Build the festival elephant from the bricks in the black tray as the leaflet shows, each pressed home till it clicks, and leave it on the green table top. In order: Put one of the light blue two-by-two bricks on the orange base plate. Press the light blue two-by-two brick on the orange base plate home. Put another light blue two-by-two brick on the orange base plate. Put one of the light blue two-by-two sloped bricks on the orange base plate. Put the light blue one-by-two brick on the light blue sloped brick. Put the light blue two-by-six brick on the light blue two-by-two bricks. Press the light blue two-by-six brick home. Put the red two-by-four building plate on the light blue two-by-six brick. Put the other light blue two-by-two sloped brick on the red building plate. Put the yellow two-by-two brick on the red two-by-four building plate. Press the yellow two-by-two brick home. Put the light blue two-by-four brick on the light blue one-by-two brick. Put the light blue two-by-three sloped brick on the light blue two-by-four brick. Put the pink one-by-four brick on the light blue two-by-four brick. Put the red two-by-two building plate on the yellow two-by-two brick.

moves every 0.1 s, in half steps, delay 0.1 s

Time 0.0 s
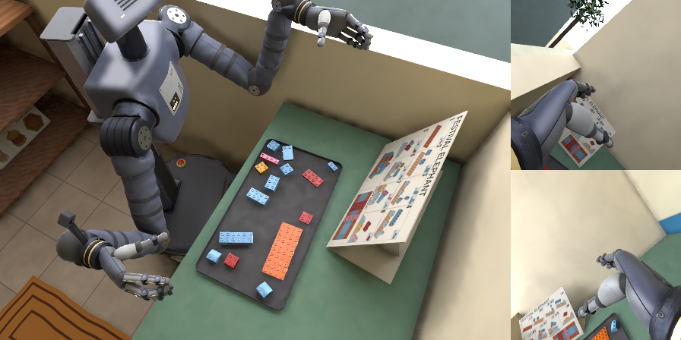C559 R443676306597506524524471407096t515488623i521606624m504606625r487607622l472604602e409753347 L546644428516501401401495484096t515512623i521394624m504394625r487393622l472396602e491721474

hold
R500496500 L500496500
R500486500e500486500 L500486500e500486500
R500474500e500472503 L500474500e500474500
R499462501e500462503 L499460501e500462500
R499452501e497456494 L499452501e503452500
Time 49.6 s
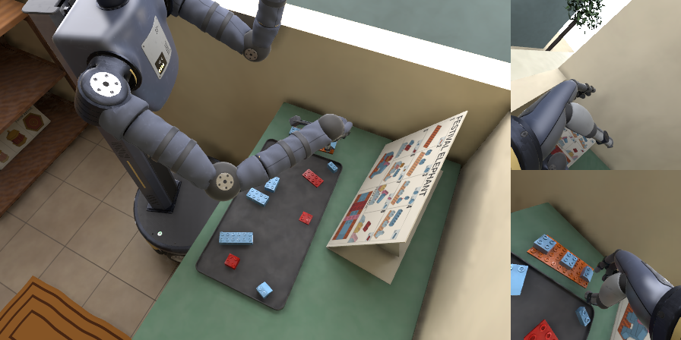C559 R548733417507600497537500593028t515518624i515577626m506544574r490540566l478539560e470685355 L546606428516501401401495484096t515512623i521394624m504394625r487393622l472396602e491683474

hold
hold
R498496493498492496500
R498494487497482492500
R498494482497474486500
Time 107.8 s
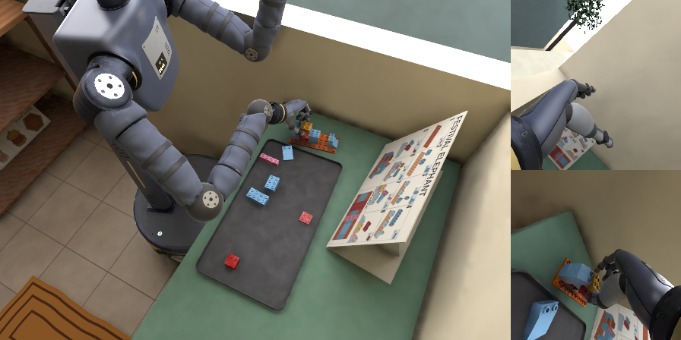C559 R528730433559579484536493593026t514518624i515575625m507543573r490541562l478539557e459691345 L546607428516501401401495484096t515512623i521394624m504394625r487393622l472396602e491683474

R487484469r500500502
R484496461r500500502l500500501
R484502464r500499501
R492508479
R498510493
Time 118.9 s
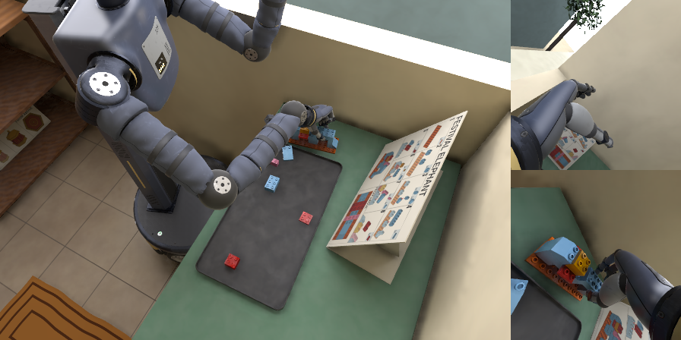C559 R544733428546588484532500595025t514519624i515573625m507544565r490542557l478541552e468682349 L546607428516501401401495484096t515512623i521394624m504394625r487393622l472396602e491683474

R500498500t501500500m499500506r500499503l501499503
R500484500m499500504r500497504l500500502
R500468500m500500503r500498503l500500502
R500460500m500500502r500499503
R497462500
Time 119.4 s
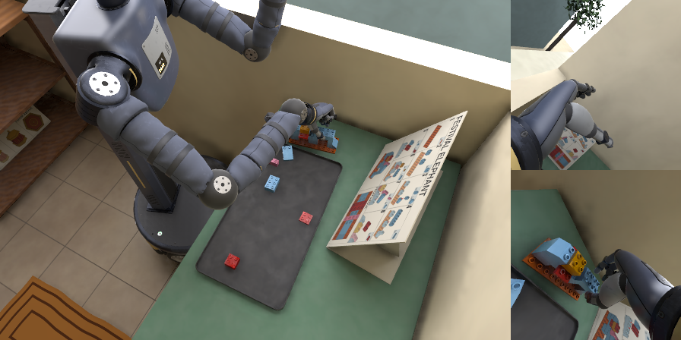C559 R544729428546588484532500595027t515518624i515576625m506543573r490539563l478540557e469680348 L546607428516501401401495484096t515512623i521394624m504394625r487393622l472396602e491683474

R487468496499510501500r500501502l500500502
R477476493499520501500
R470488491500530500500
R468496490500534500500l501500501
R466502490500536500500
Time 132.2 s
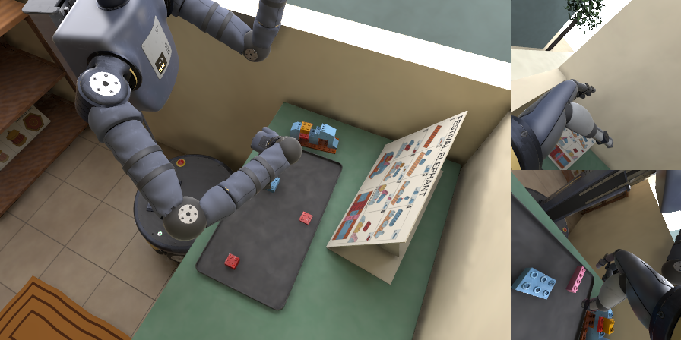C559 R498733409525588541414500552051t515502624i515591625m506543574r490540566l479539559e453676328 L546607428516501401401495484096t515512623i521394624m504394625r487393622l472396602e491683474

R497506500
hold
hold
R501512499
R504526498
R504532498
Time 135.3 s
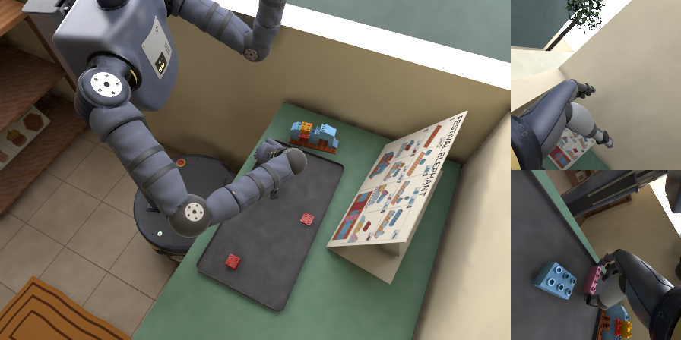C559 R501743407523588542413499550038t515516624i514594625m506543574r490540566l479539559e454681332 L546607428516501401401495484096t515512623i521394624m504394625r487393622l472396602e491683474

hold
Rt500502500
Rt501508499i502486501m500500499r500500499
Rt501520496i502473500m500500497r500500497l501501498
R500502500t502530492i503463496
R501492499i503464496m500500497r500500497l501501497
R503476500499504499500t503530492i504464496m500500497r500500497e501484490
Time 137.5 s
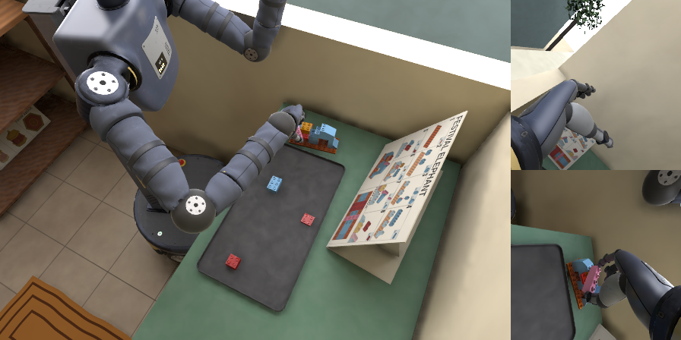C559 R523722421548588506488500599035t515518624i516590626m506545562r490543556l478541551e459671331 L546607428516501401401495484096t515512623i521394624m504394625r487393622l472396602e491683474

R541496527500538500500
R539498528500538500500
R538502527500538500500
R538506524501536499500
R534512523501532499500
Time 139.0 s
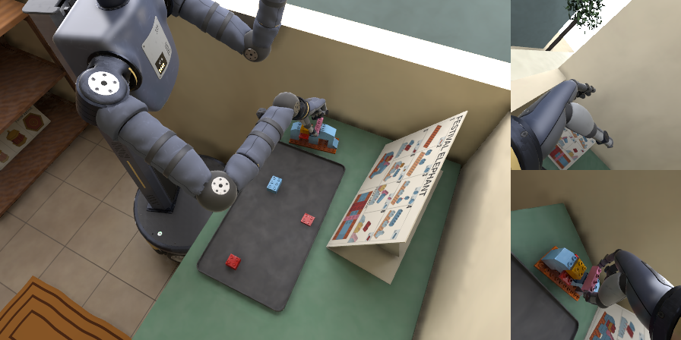C559 R538726428546588485527503596035t517518624i514589625m506545562r490543556l478541551e468678345 L546607428516501401401495484096t515512623i521394624m504394625r487393622l472396602e491683474

R499506499
R499504501
hold
R500504500
hold
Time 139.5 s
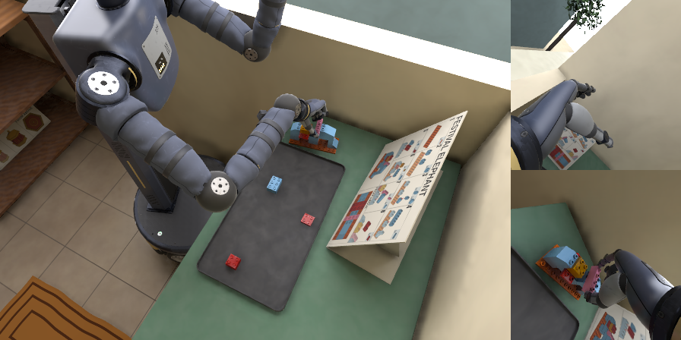C559 R538727428545588485527503596035t516518624i515589625m506545562r490543556l478541551e468678345 L546607428516501401401495484096t515512623i521394624m504394625r487393622l472396602e491683474

hold
R500506500
R500508500
R500512500t501531491i503466496
R503514500
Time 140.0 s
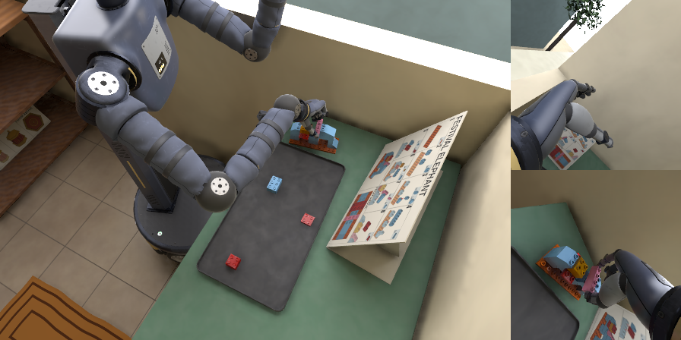C559 R538728428546588485527503596035t516518624i514589625m506545562r490543556l478541551e468678345 L546606428516501401401495484096t515512623i521394624m504394625r487393622l472396602e491683474

R503514500
R503514497
R503514497
hold
hold
R504518496500500503500
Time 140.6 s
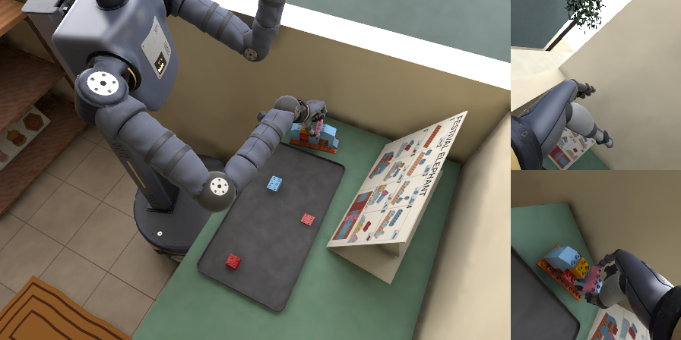C559 R538728428546588485527502596035t514517624i513589625m506545562r490543556l478541551e468679345 L546606428516501401401495484096t515512623i521394624m504394625r487393622l472396602e491683474

R505520494503500503500
R503520494
hold
R504520496
hold
R504518496t503524495i504475499
R503508497t501508499i501491500
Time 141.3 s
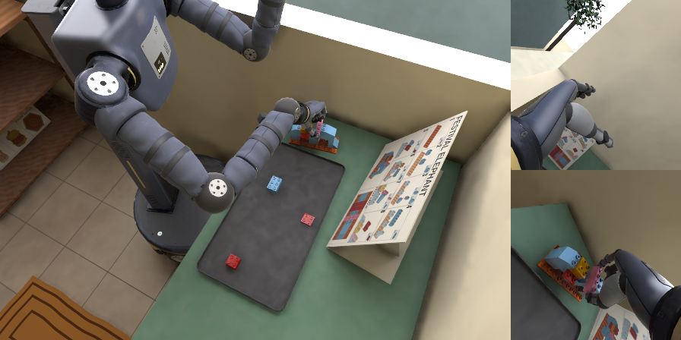C559 R538728428546588487527500596035t514517624i513589625m506545562r490543556l478541551e467679345 L545606428516501401401495484096t515512623i521394624m504394625r487393622l472396602e491683474

R500500500t500499500i500501500
R500500500t500498500i500502500
Rt500497500i500503500
Rt500496500i500503500
R500496500t501486500i501507500m500499505r500498504l500499504
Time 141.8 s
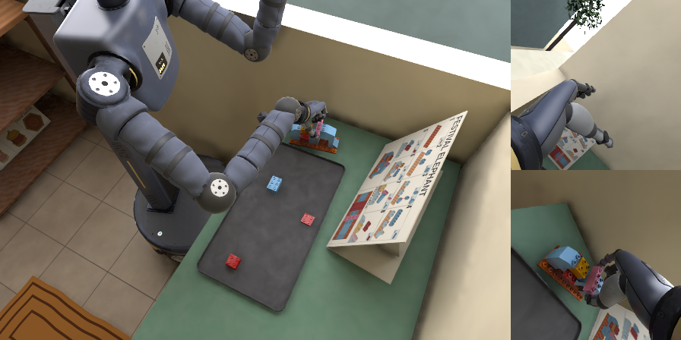C559 R537728428545588486527501596041t514514624i513594625m506545562r490543556l478541551e467679345 L546607428516501401401495484096t515512623i521394624m504394625r487393622l472396602e491683474

R500484500t501488500i502504500m500498507r500499503l500499503
R500472500i502500500m500499508r500498507l501498506
R500464500i501495500m500499507r500500504l501500503
R499462501i500494500m500500505r500500504l500500503
R500466500i500496500r500500502l500500502
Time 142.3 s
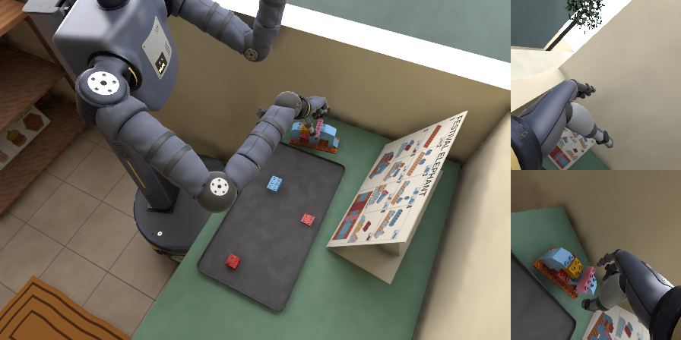C559 R537721427545588486527501596051t515502624i515593625m506543573r490541563l478540557e468676344 L546607428516501401401495484096t515512623i521394624m504394625r487393622l472396602e491683474

R500478500r500500502
R500490500
Rr500500502l501500501
Rr500499501
Rr500499501
Rl500499501
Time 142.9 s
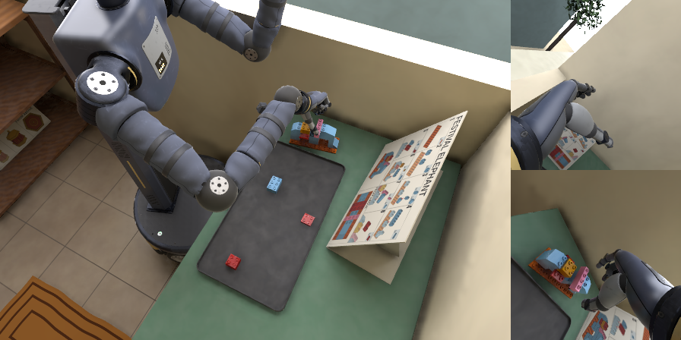C559 R538718427545588486527501596051t515502624i515592625m506544574r490540566l479539560e469674343 L546607428516501401401495484096t515512623i521394624m504394625r487393622l472396602e491683474

Rt500499500i500502500
Rt500494500i500507500
Rt500489500i500511500
Rt500488499i500511499
Rt500492499i501507499
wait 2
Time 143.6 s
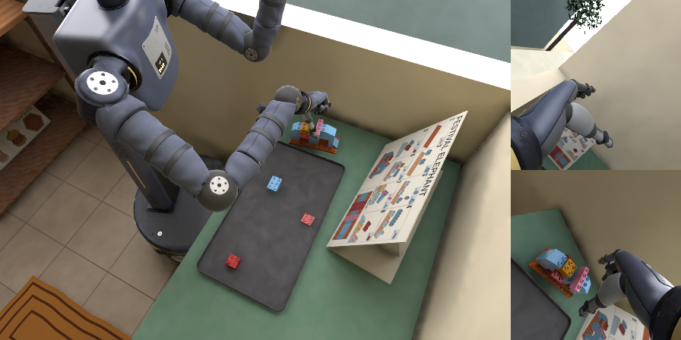C559 R538718427545588486527501596071t515488623i515605624m506544574r490540566l479539560e469674343 L546607428516501401401495484096t515512623i521394624m504394625r487393622l472396602e491683474

Rt500499500
R500498497t500508501i499496501
R498490485t500515501i499489502
R496482466503502503500t500514501i499484500e489480474
R492486444503504508500t500510501i500486496
R490496425505506513500i500489490
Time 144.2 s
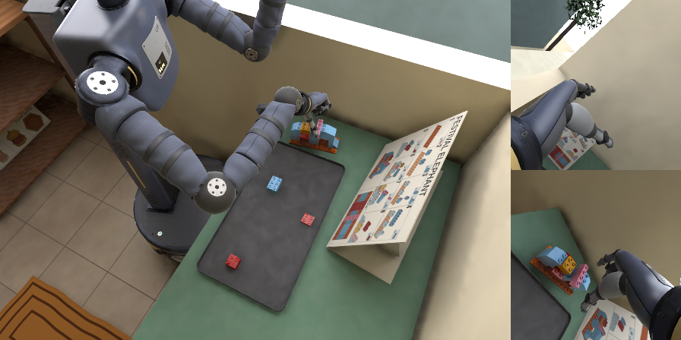C559 R537716423544589487528501596050t515502627i514591625m506544574r490540566l479539560e466671338 L546607428516501401401495484096t515512623i521394624m504394625r487393622l472396602e491683474

R488504416505508515500t500500497i501489483
R488508413505510515500t500504494i501490487
R489512414506510517500t501509486i501497492
R489516414506510517500t501511483i501498498
R488520416506510517500t500509488
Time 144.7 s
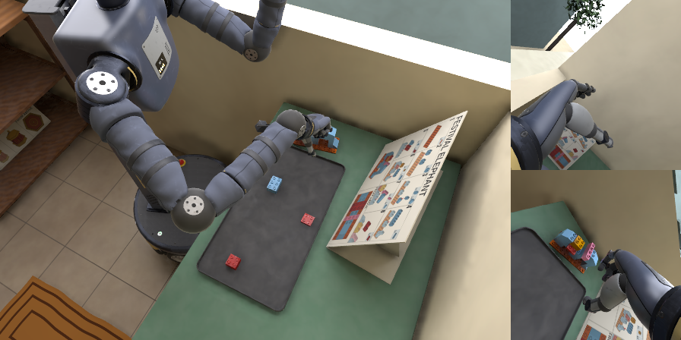C559 R533718400530595489535500594034t516511616i516577608m506544574r490540566l479539560e455669326 L546607428516501401401495484096t515512623i521394624m504394625r487393622l472396602e491683474

R488522416506510517500t499502504i501493499r500500499l500501499
R488524416508508515500t499497503i500499500r500500501l500501500
R489526414508508515500t500500498i500499500r500500501e466494477
R489528417508510515500t500508493i500496499m500500498r500500498l501500499
R488532418506510517500t501502494i500502500m500500501r500500499l501500500
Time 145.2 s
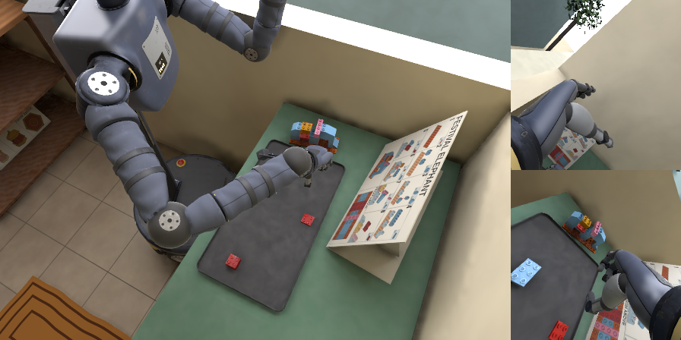C559 R530724378515599493543499590028t516516610i517574607m506544574r490540566l478540560e445668320 L546607428516501401401495484096t515512623i521394624m504394625r487393622l472396602e491683474

R488538421508510515500t500500499i499502501m500500501
R491542427506508514500t500498499i499504501r500500501
R493544439506508511500
R495544455505506510500
R496538472
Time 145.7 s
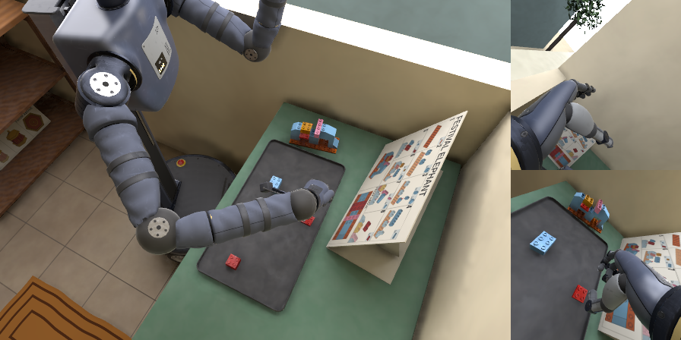C559 R527735359502600499550499586027t516518606i516576608m506544574r490540566l479539559e441671319 L546607427516501401401495484096t515512623i521394624m504394625r487393622l472396602e491683474

R498530487500502503500
R498516496
R500506500500500500500
hold
R500500500
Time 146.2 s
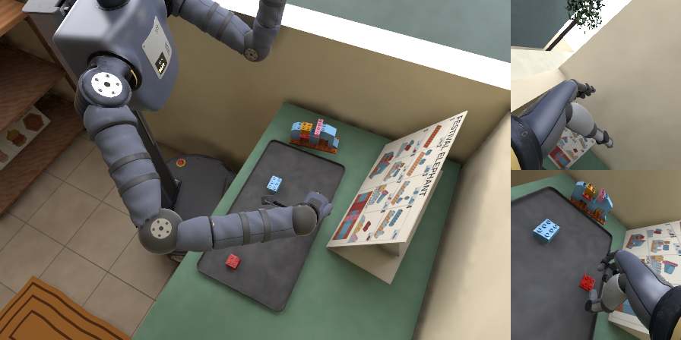C559 R526740357500600500551500586027t516518606i516576608m506544574r490540566l479539559e442673320 L546607428516501401401495484096t515512623i521394624m504394625r487393622l472396602e491683474

R500502500
R499512499
R499522499
R500528500
R501530501
R500526500e506504505
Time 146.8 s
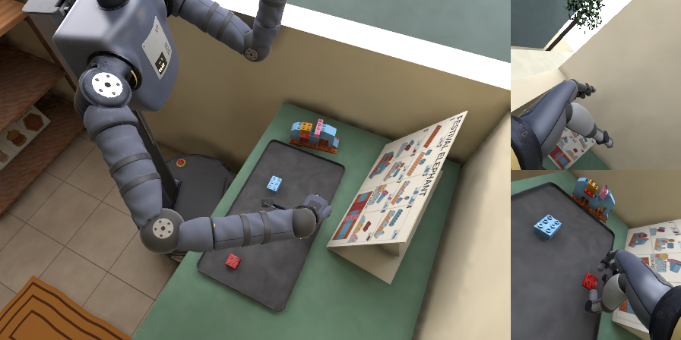C559 R526745356500600500551500586027t516518606i516576608m506544574r490540566l479539559e442676321 L546607428516501401401495484096t515512623i521394624m504394625r487393622l472396602e491683474

R500518500
R500506500500502500500
hold
hold
hold
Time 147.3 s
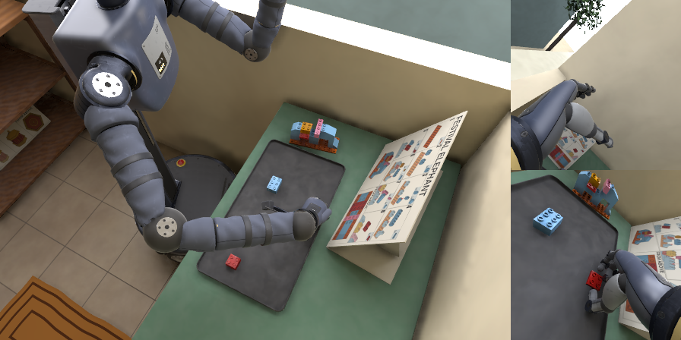C559 R526748357500600500552500586027t516518606i516576608m506544574r490540566l479539559e443676321 L546607428516501401401495484096t515512623i521394624m504394625r487393622l472396602e491683474

Rt501504500i501495500
hold
Rt501504500i501495500
Ri500495500
Rt500502500i500495500
Rt500500501i501495500
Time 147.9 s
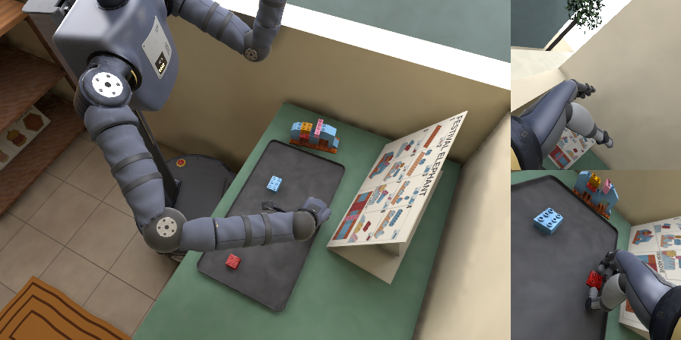C559 R526748357500600500552500586019t517522606i517569608m506544574r490540566l479539559e443676321 L546607428516501401401495484096t515512623i521394624m504394625r487393622l472396602e491683474

Rt500496500i501495500
Ri501495500
Ri500495500
Rt499499500i500495500
Ri500495500
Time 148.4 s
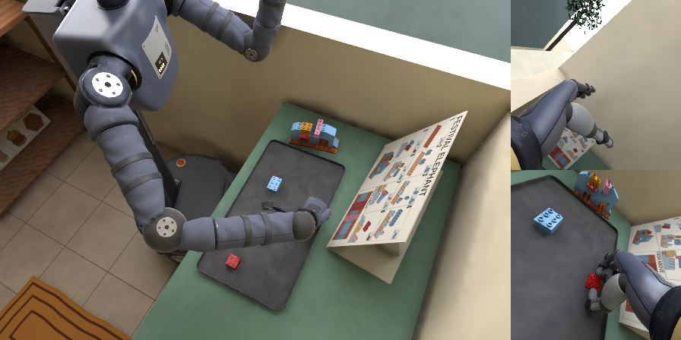C559 R526748357500600500552500586019t517519606i518562608m506544574r490540566l479539559e443676321 L546607428516501401401495484096t515512623i521394624m504394625r487393622l472396602e491683474

Rt499502500i500498499
Rt500507499i501495497m500500497r500500498l500500498
Rt501510497i502492495r500500497
R500494500t501510497i502490494m500500497l500500497
R500482500t500507497m500500497r500500497
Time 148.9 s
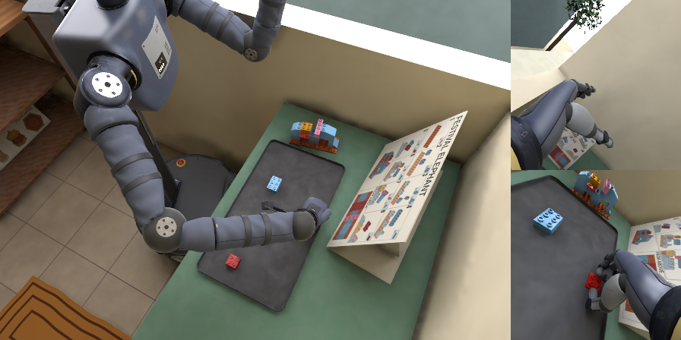C559 R526748356500600500552500586017t517522608i518564609m506544572r490540564l479540558e443675321 L546607428516501401401495484096t515512623i521394624m504394625r487393622l472396602e491683474

R502462507500498500500m500500497r500500497l501501498
R502444521m500500497l501501498
R503436544500496500500m500500497r500500497l500501498
R503438565500494500500
R505448583500492500500m500500497r500501497l500500498
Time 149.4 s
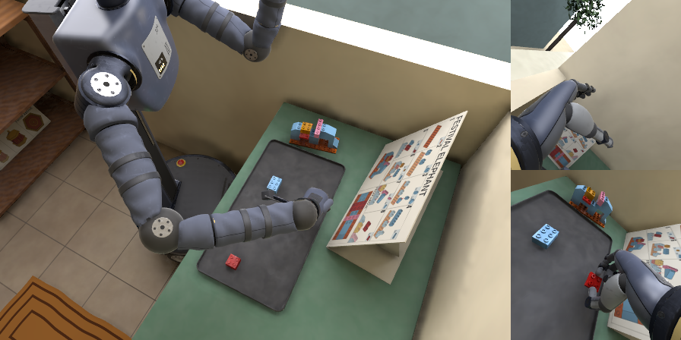C559 R527736363500600500550500587016t518522609i517564609m506544567r490540560l479541554e443671320 L546607427516501401401495484096t515512623i521394624m504394625r487393622l472396602e491683474

R506458595500490500500e533488514
R504468599501490501500t498506495m500500497r500501498l500501498
R506472597500492500500
R506480600500492500500
R506484603500492500500m500501499r499501499l500500499
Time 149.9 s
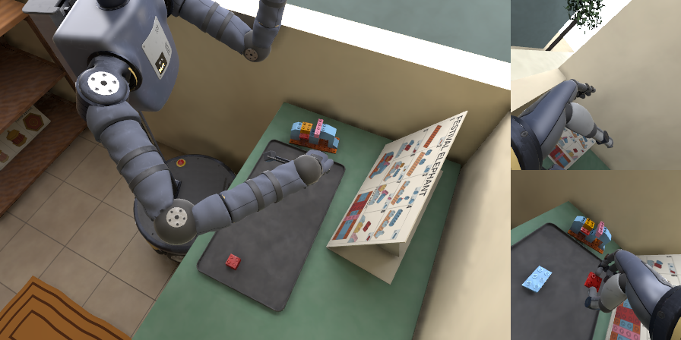C559 R528726388500600500542500591016t518523609i517564609m506544564r490541557l478542552e454670326 L546607428516501401401495484096t515512623i521394624m504394625r487393622l472396602e491683474

R504488602500492500500e550498540
R504490602500492500500
R506494603501492499500
R506500603501492499500
R506506595500492500500
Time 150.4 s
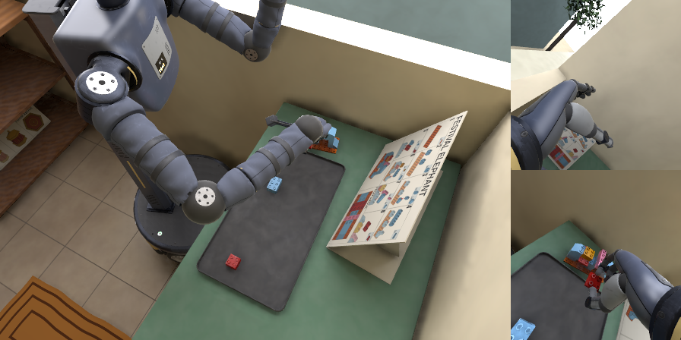C559 R529724415500600500535500593017t518523609i517564609m506545563r490542556l478541551e467671339 L546607428516501401401495484096t515512623i521394624m504394625r487393622l472396602e491683474

R504512582500494500500
R503520559500496500500
R501526534
R501522514
hold
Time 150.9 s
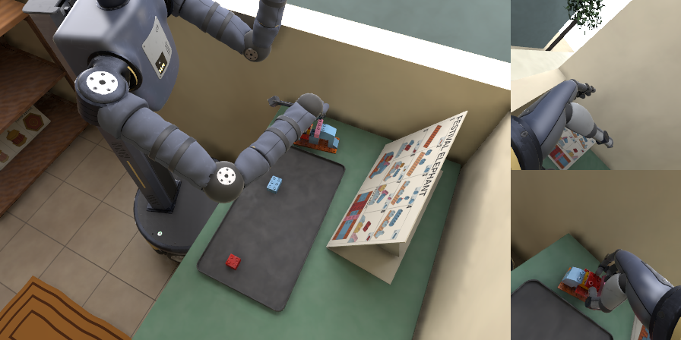C559 R530728432500600499532501595017t518523609i517564609m506545563r490542556l478541551e473675349 L546607428516501401401495484096t515512623i521394624m504394625r487393622l472396602e491683474

R500502500501500499500
hold
hold
R501502501499498504500
R502502504498496509500
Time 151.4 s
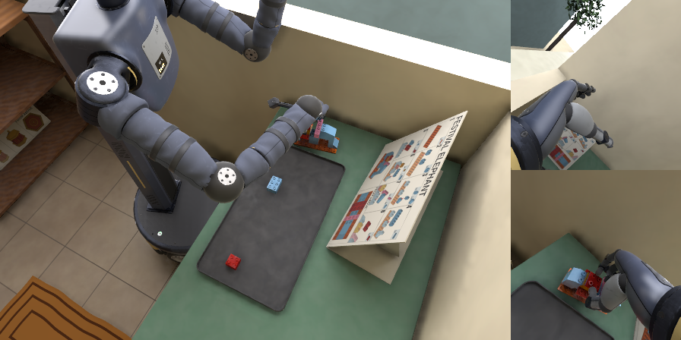C559 R530729432500600500532500595017t518523609i517564609m506545563r490542556l478541551e473675350 L546607428516501401401495484096t515512623i521394624m504394625r487393622l472396602e491683474

R503504506496496507500
R502504504
R500506500499500501500t497506495r500501499
hold
R500504500
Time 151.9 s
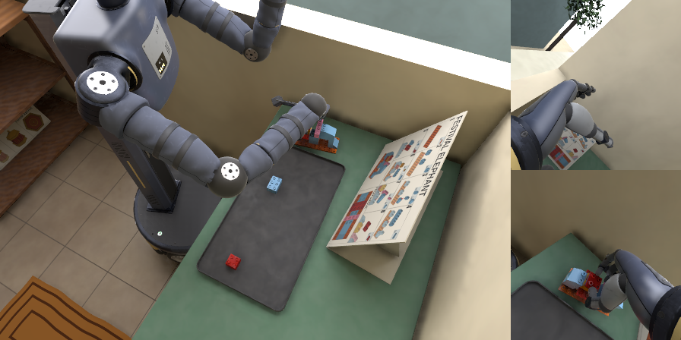C559 R530730433495600498530503595017t517523608i517564609m506545563r490542556l478542551e474675352 L546607428516501401401495484096t515512623i521394624m504394625r487393622l472396602e491683474

hold
hold
Rt498508494i503485492r500501500
Rt499514492i504480488
R500506500t499515492
R500510500e500498500
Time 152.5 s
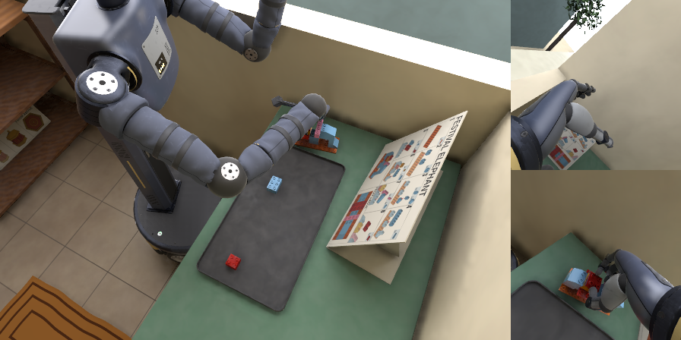C559 R530730433496600498530503595017t517523608i518564609m506545563r490543556l478542551e474675352 L546607428516501401401495484096t515512623i521394624m504394625r487393622l472396602e491683474

R500514500
R499518499
R499520499
R499520499
R499520499
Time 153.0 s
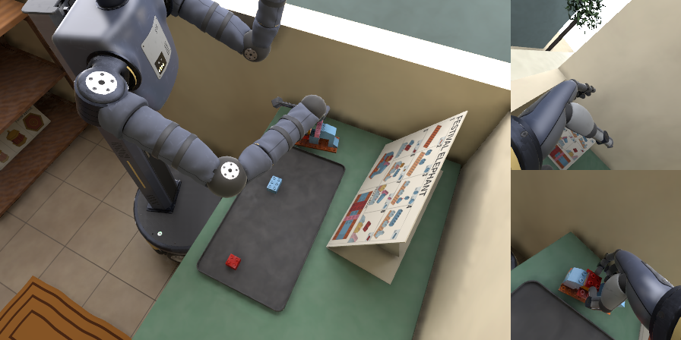C559 R530731433496600498530503595017t518523608i519564609m506545563r490543556l478542551e474675352 L546606428516501401401495484096t515512623i521394624m504394625r487393622l472396602e491683474

hold
hold
R499508499t498512494i501485493
R499498499t499504498i500494498
R499498499t500499500i501500500
Rt501497500i501502500
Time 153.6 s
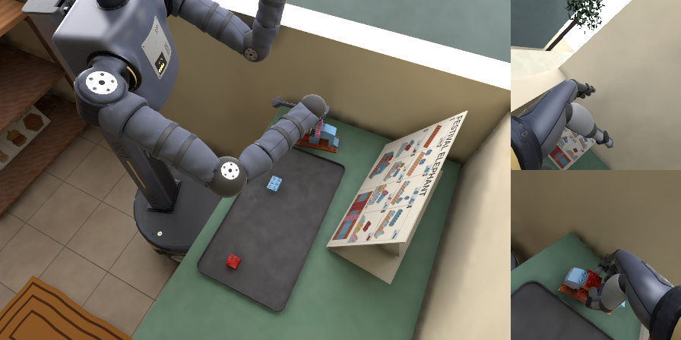C559 R530731433496600498530503595016t517523609i518564609m506545563r490543556l478542551e474675352 L546607428516501401401495484096t515512623i521394624m504394625r487393622l472396602e491683474

Rt500495500i500504499
R500498500t500495500i500505500
Rt499497499i499509499m500499505r500498504l501499504
Rt499501498i498506499m500498507r500499503l500499503
Rm500499509r500498507l501498506
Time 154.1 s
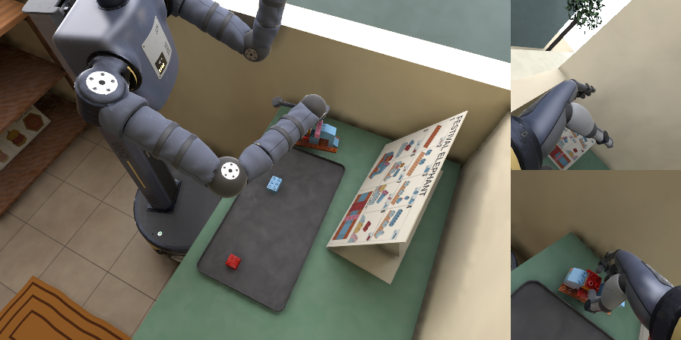C559 R530731433495600498530503595025t517518608i518572609m506544565r490542558l478541553e474675352 L546607428516501401401495484096t515512623i521394624m504394625r487393622l472396602e491683474

R499496501t499499499i498504499m500500506r500499504l500500503
R497472500500500497500t499491507i498512510m500501504r500500504l500500503
R494444500500500494500t499487515i498516518r500500502l500500502
R482422505498500485500t499484516i499513515r500500502
R465416511493500475500m500500501e497450465
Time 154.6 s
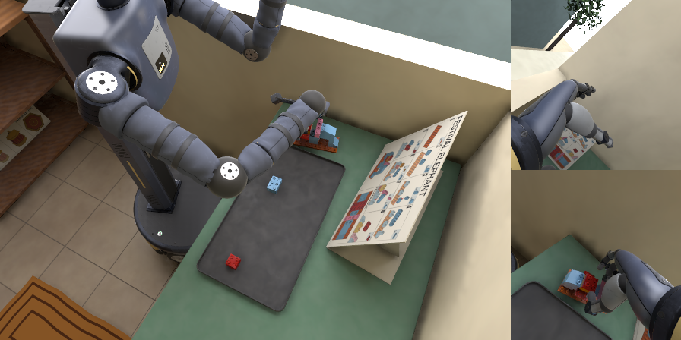C559 R530723433499600498530503595042t516509618i514589622m506544573r490541564l478540558e474670349 L546607428516501401401495484096t515512623i521394624m504394625r487393622l472396602e491683474

R450430514492498468500t502494504i501503501r500500502l501500501e491456462
R441454517491498465500t501499501r500499501
R437474518492500468500t500499500r500499501
R441486517493500469500l500499501
R452494513495500476500
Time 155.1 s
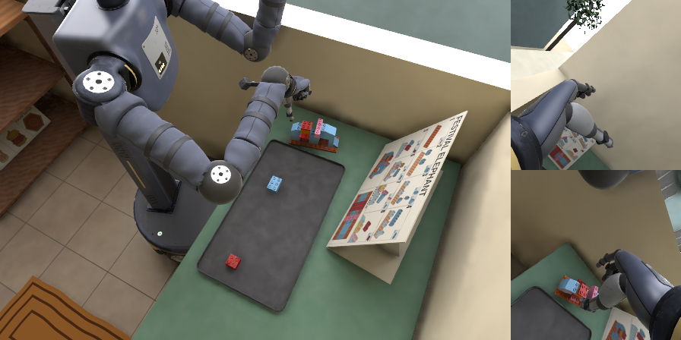C559 R516709436528595490530501595053t516501624i515593625m506544574r490540566l479540559e472664342 L546607428516501401401495484096t515512623i521394624m504394625r487393622l472396602e491683474

R466498510496500483500
R480500507498498490500
hold
hold
hold
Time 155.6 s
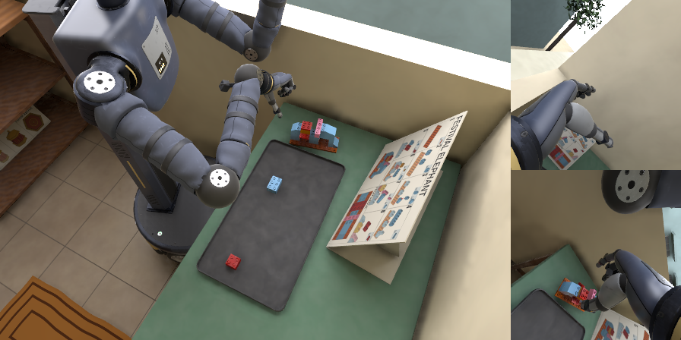C559 R511708438539591489529499596054t515500624i515593625m506544574r490540566l479539560e471666342 L546607428516501401401495484096t515512623i521394624m504394625r487393622l472396602e491683474

hold
hold
hold
hold
hold
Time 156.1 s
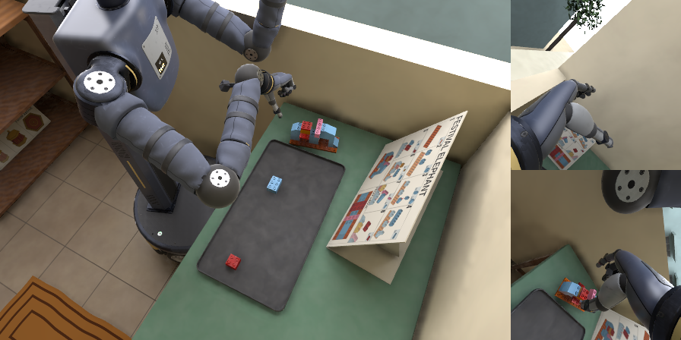C559 R511708438539591489529499596054t515500624i515593625m506544574r490540566l479539560e471666342 L546607428516501401401495484096t515512623i521394624m504394625r487393622l472396602e491683474

hold
hold
hold
hold
hold
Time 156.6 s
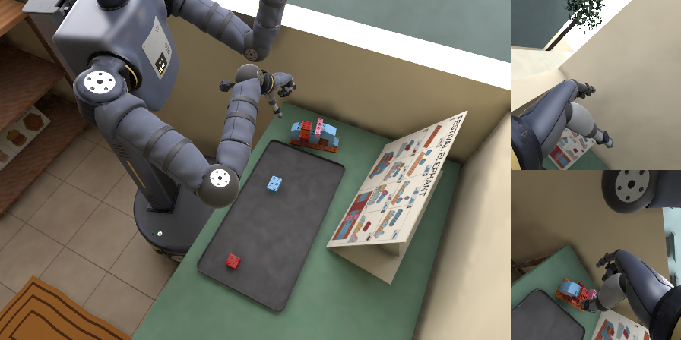C559 R511708438539591489529499596054t515500624i515593625m506544574r490540566l479539560e471666342 L546607428516501401401495484096t515512623i521394624m504394625r487393622l472396602e491683474

done
